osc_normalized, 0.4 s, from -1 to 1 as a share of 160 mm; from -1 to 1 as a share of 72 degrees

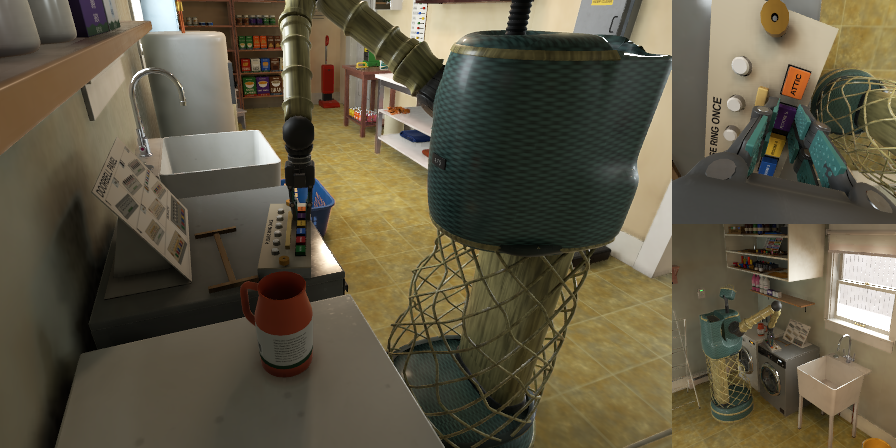R 508 -200 60, 0 0 -100, -97 23 0, 23. Base. Camera 718 813 573, -26 -84 -47, -96 29 1

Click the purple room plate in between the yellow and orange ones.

[0.003, 0.003, 0.016, -0.002, -0.001, 0.001, 0.32, 0.000, 0.000, 0.000]
